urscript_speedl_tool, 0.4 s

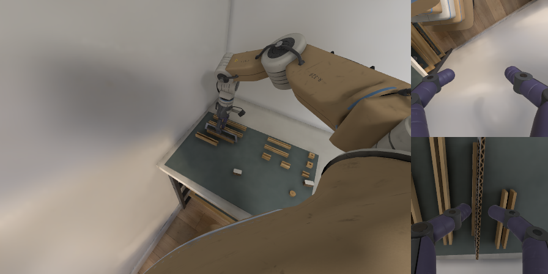R 77 579 509, -4 100 -7, -50 -8 -86, 20, tips 0 -18 146, 0 18 146. L -339 146 -92, -1 100 0, -87 -1 -49, 60, tips 0 39 146, 0 -38 146. Base. Head -31 52. Camera 649, 0 78 62, 100 0 0

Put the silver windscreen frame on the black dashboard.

speedl(in_tool([0.000, 0.000, 0.000, 0.00, 0.00, 0.00]), a=5) # right
rq_move(241) # right
set_thumb([0.000, 0.022, -0.001]) # right
set_index([0.000, -0.018, 0.000]) # right
speedl(in_tool([0.000, 0.000, 0.000, 0.00, 0.00, 0.00]), a=5) # left
rq_move(133) # left
set_thumb([0.000, 0.000, 0.000]) # left
set_index([0.000, 0.000, 0.000]) # left
set_base([0.000, 0.000, 0.000])
set_head([0.00, 0.00])
